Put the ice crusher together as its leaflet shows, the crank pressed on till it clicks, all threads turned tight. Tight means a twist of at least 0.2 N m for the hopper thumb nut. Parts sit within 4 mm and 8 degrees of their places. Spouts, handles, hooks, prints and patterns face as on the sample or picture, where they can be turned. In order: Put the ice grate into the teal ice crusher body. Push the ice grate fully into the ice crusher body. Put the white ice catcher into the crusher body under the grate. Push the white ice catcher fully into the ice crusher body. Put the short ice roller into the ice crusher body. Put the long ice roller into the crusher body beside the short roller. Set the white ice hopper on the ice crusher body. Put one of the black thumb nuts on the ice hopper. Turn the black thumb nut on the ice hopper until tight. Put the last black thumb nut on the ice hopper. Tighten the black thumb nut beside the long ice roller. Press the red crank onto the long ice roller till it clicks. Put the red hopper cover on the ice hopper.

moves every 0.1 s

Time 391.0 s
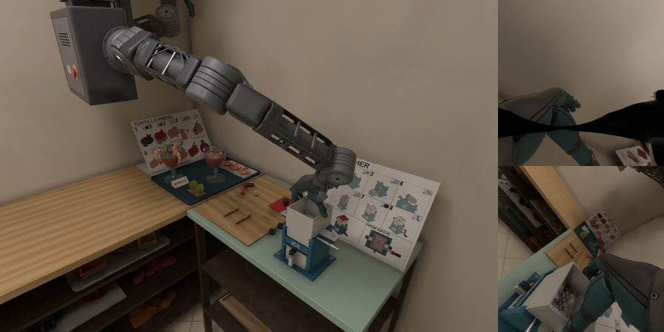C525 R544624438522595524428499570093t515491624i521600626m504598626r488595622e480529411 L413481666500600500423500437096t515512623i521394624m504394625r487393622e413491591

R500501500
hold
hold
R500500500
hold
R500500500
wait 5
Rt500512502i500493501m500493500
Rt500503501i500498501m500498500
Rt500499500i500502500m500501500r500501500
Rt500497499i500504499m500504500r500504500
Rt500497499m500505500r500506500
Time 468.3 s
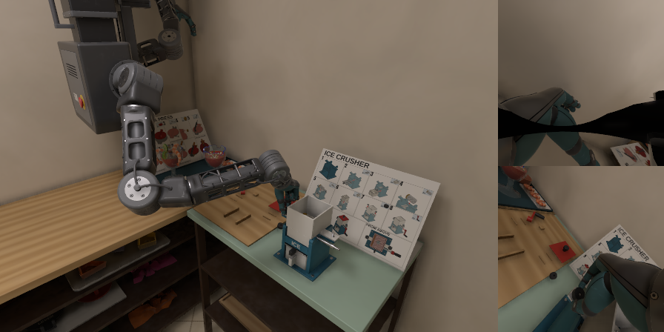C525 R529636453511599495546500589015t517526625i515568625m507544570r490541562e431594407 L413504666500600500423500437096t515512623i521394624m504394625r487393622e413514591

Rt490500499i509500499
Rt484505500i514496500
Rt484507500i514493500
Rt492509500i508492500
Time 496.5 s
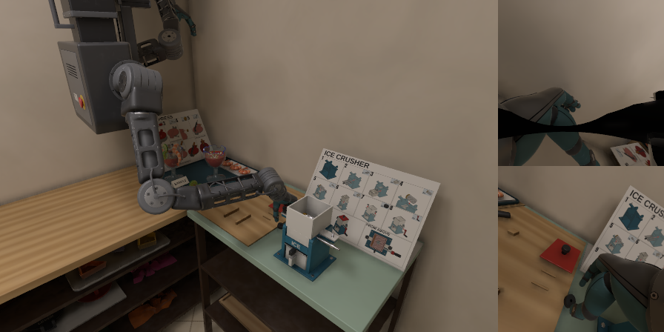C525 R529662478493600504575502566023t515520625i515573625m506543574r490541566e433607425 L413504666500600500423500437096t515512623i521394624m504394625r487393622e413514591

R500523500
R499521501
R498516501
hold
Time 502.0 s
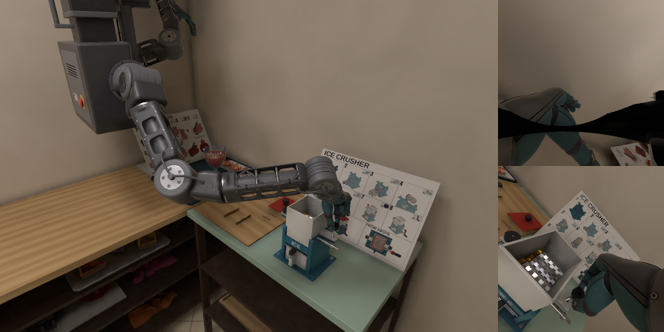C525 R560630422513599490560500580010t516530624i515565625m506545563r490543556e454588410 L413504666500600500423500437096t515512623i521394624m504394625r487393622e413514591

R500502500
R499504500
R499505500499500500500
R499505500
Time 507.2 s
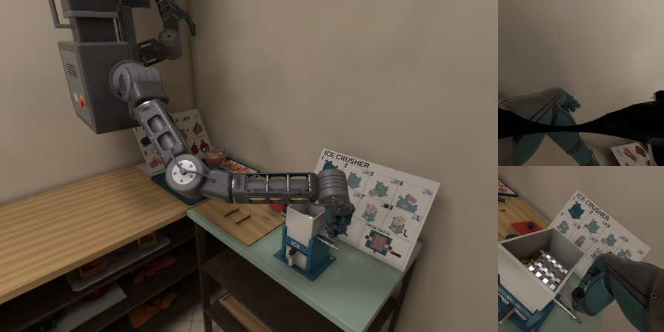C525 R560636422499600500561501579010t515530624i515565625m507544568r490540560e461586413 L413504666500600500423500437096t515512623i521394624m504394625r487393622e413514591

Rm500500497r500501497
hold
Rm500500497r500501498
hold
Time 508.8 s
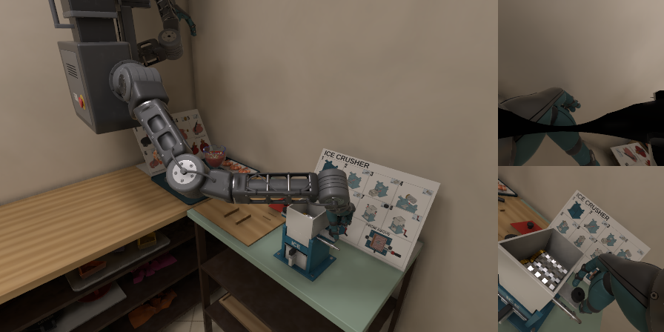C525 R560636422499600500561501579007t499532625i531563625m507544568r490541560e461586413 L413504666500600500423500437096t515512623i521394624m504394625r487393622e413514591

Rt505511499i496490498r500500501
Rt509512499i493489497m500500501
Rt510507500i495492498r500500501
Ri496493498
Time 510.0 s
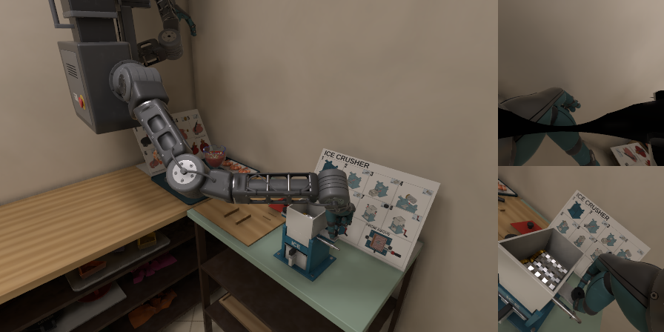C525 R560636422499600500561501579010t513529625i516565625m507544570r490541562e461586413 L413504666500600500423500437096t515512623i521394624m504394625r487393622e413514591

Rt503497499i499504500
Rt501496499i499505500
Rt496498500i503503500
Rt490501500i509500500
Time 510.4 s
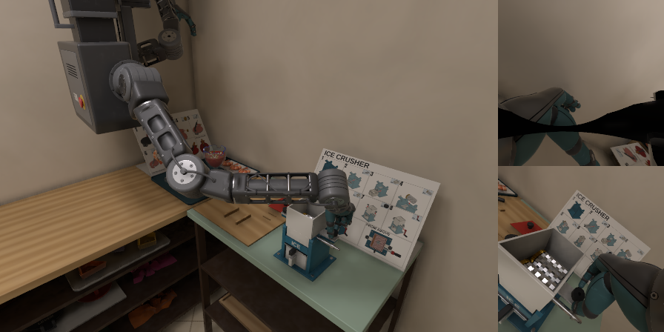C525 R560636422499600500561501579016t513525624i517569625m507544570r490541562e461586413 L413504666500600500423500437096t515512623i521394624m504394625r487393622e413514591

Rt486505500i514495500
Rt487508500i513493500
Rt494508500i506492499
Rt502510500i498491499
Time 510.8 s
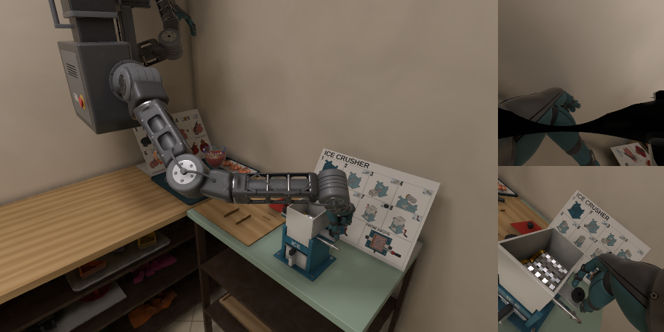C525 R560636422499600500561501579004t499533625i531561625m507544570r490541562e461586413 L413504666500600500423500437096t515512623i521394624m504394625r487393622e413514591

Rt509512499i494489497
Rt511508500
Ri496492498
Rt510506499i495493498
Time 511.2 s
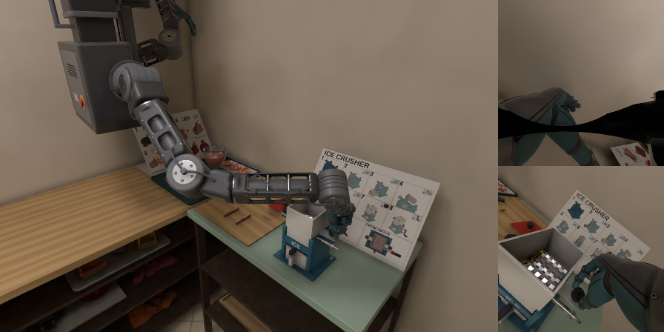C525 R560636422499600500561501579001t502535625i528560625m507544570r490541562e461586413 L413504666500600500423500437096t515512623i521394624m504394625r487393622e413514591

Rt510507498i494493497
Rt511507498i493493497
Rt512508497i494493496
Rt512509497i494492497
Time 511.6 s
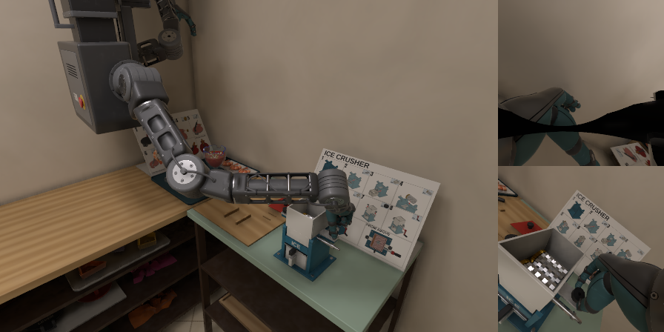C525 R560636422499600500561501579008t507531625i522563625m507544570r490541562e461586413 L413504666500600500423500437096t515512623i521394624m504394625r487393622e413514591

Rt512511497i495491497
R500500500i496490497
Rt505501500i496501500
Rt503498500i498503500
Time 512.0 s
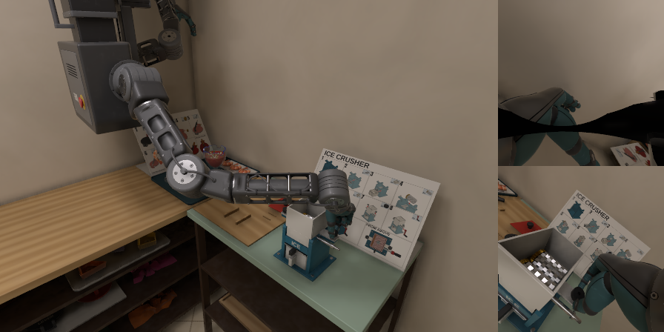C525 R560636422499600500561500579011t513529625i516565625m507544570r490541562e461586413 L413504666500600500423500437096t515512623i521394624m504394625r487393622e413514591

Rt502496500i499505500
Rt500497499i502503499
Rt494500499i508501499
Rt488504500i513497500
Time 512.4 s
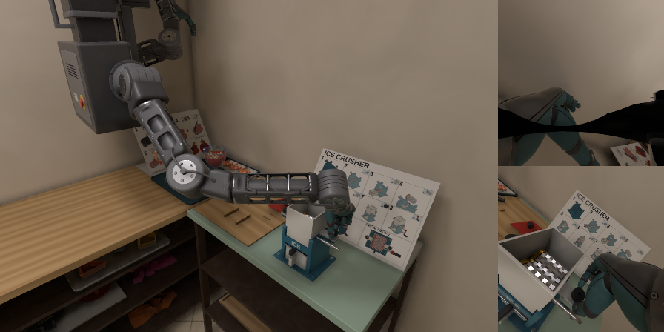C525 R560636422499600500561501579015t510526624i520569625m507544570r490541562e461586413 L413504666500600500423500437096t515512623i521394624m504394625r487393622e413514591

Rt486507500i514494500
Rt491508500i509492500
Rt499509499i501491499
Rt506511499i495489498
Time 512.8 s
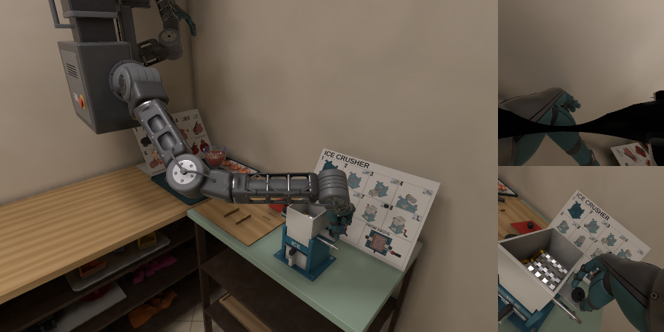C525 R560636422499600500561501579002t500534624i530560625m507544570r490541562e461586413 L413504666500600500423500437096t515512623i521394624m504394625r487393622e413514591

Rt509512499i493489497
Rt510507500i495492498
Ri495492498
Rt511507499i495492497
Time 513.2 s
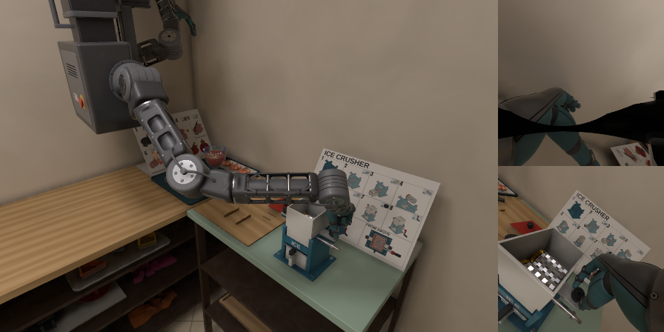C525 R560636422499600500561501579003t502534625i527560626m507544570r490541562e461586413 L413504666500600500423500437096t515512623i521394624m504394625r487393622e413514591

Rt511507498i494492497
Rt512508497i493492496
Rt512509497i493492496
Rt512510497i494491496
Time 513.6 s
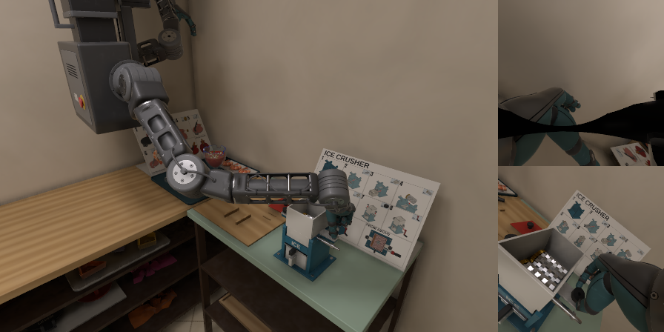C525 R560636422499600500561500579008t507531625i521564625m507544570r490541562e461586413 L413504666500600500423500437096t515512623i521394624m504394625r487393622e413514591

Rt511511497i496490497
Ri498489497
Rt503499500i498501500
Rt501496500i499504500
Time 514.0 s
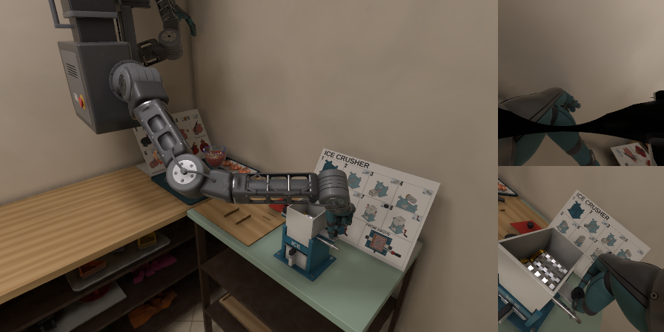C525 R560636422499600500561501579012t515528625i515566625m507544570r490541562e461586413 L413504666500600500423500437096t515512623i521394624m504394625r487393622e413514591

Rt500496500i501504500
Rt495498500i505503500
Rt489502500i511499500
Rt485506500i513495500
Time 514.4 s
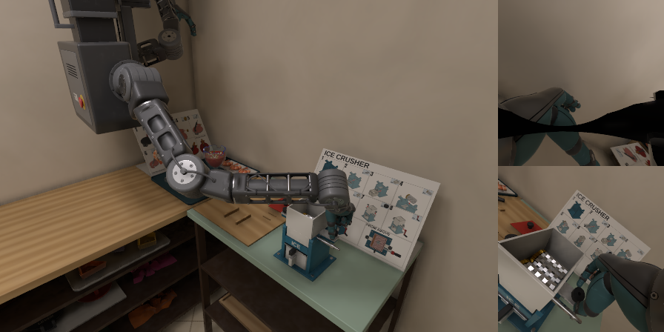C525 R560636422499600500561501579015t507526625i523568625m507544570r490541562e461586413 L413504666500600500423500437096t515512623i521394624m504394625r487393622e413514591

Rt487508500i511493500
Rt496509499i504492499
Rt505511499i498490498
Rt510512499i494488497
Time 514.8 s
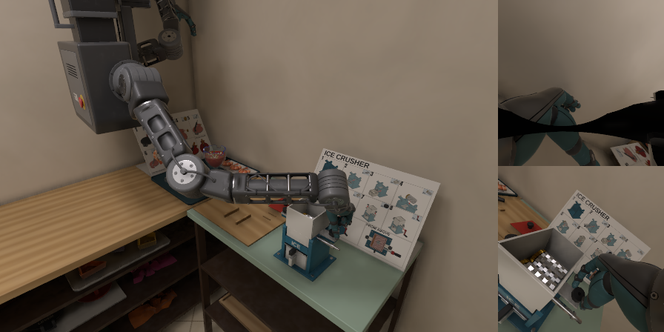C525 R560636422499600500561501579000t501536625i529559625m507544570r490541562e461586413 L413504666500600500423500437096t515512623i521394624m504394625r487393622e413514591

Rt510507500i494492498
hold
Rt510506499
Rt510507498i495493497
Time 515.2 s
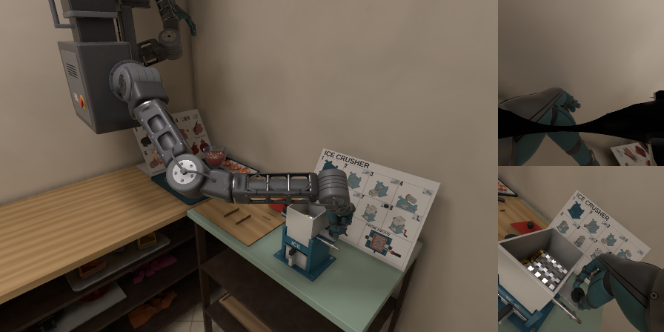C525 R560636422499600500561501579003t503534625i527560625m507544570r490541562e461586413 L413504666500600500423500437096t515512623i521394624m504394625r487393622e413514591

Rt511507498i494493497
Rt512508497i494493496
Rt511509497i494492497
Rt511510497i495491497
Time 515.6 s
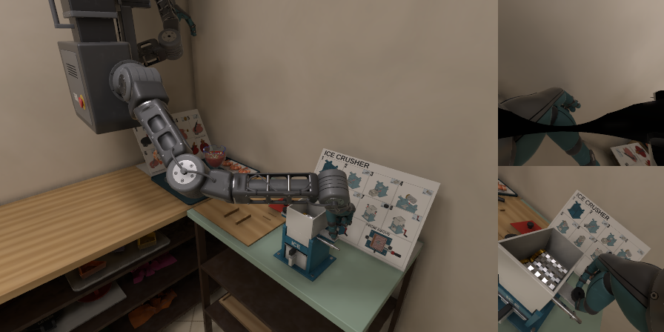C525 R560636422499600500561501579008t510530625i519564625m507544570r490541562e461586413 L413504666500600500423500437096t515512623i521394624m504394625r487393622e413514591

Ri496490497
Rt504500500i497501500
Rt502497499i499504500
Rt502496499i500505500
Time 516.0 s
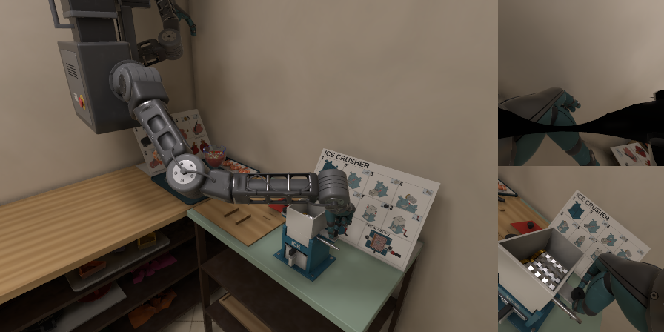C525 R560636422499600500561501579013t514527625i515567625m507544570r490541562e461586413 L413504666500600500423500437096t515512623i521394624m504394625r487393622e413514591

Rt498497500i503504500
Rt492500500i508501500
R500501500t486504500i513496500
Rt486508500i513493500
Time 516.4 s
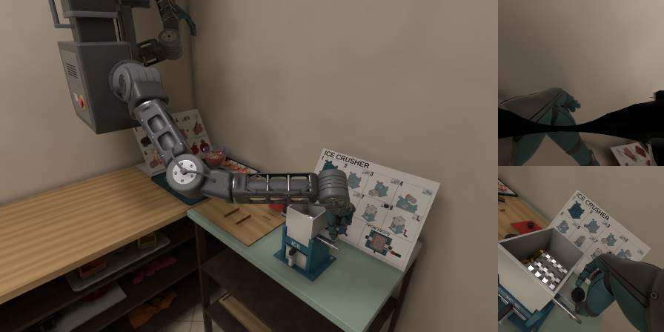C525 R560636422499600500561501579013t504528625i526567625m507544570r490541562e461586413 L413504666500600500423500437096t515512623i521394624m504394625r487393622e413514591

Rt492508500i507492500
Rt501510500i500491499
Rt508512499i495489498
Rt509511499i494489497
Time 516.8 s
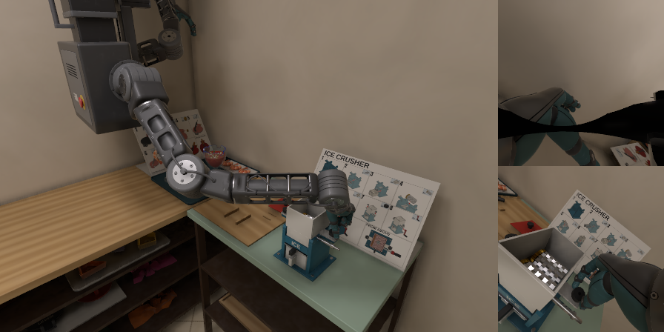C525 R560636422499600500561501579000t501536625i529559625m507544570r490541562e461586413 L413504666500600500423500437096t515512623i521394624m504394625r487393622e413514591

Rt510506499i495493497
Ri495493497
Rt511506499i495493497
Rt511507498i494493497
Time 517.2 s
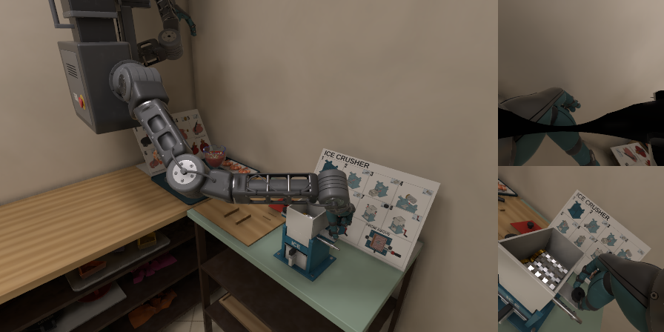C525 R560636422499600500561501579004t504533625i526561625m507544570r490541562e461586413 L413504666500600500423500437096t515512623i521394624m504394625r487393622e413514591

Rt512508498i494493497
Rt512509497i494492497
Rt512510497i495491497
Ri496491497
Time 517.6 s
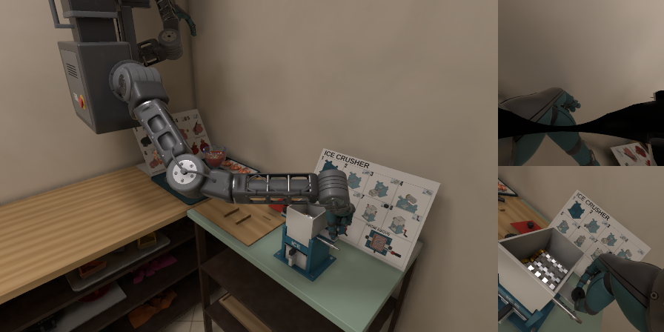C525 R560636422499600500561501579009t511529625i518564625m507544570r490541562e461586413 L413504666500600500423500437096t515512623i521394624m504394625r487393622e413514591

Rt509512497
Rt504499500i498503500
Rt503496500i499505500
Rt500496499i500505499
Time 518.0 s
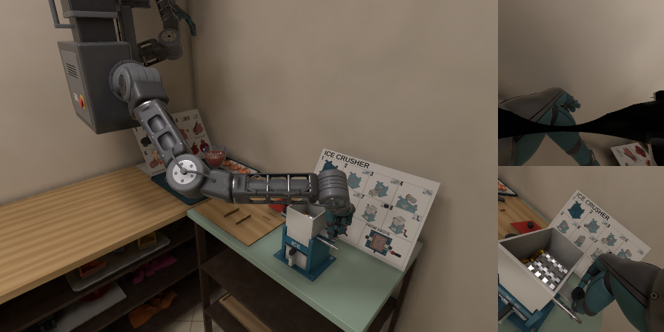C525 R560636422499600500561501579014t515527625i516568625m507544570r490541562e461586413 L413504666500600500423500437096t515512623i521394624m504394625r487393622e413514591

Rt494499499i506502499
Rt487503499i511498500
Rt485507500i514494501
Rt490508500i510493500
